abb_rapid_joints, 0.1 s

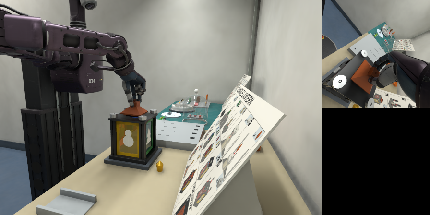R joints 109 72 -107 132 108 -52 -40, 370 -149 164, 19 -2 -98, 1 100 -2, 21, tips 14 22 104, 20 55 105, 6 56 105, -8 35 47, -18 35 43. Torso joints 643. Base. Camera 648 -771 287, -28 94 -20, 96 29 2
MoveAbsJ [108.7,72.4,-106.8,131.6,107.8,-51.6,-39.7], vmax, fine, tool0;
g_MoveTo 21.1;
Set_thumb [13.6,21.7,104.1];
Set_index [20.5,55.3,105.3];
Set_middle [5.8,55.5,104.7];
Set_ring [-8.1,35.4,47.2];
Set_little [-18.2,34.6,42.6];
Set_torso [642.6];
Set_base [0.0,0.0,0.0];

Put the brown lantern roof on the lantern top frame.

MoveAbsJ [108.1,72.5,-107.1,131.8,107.1,-51.1,-39.8], vmax, fine, tool0;
g_MoveTo 6.1;
Set_thumb [15.6,38.8,99.0];
Set_index [18.9,46.7,102.0];
Set_middle [5.3,47.9,101.8];
Set_ring [-8.2,34.6,47.7];
Set_little [-17.9,34.7,42.6];
Set_base [-0.1,-0.1,0.0];
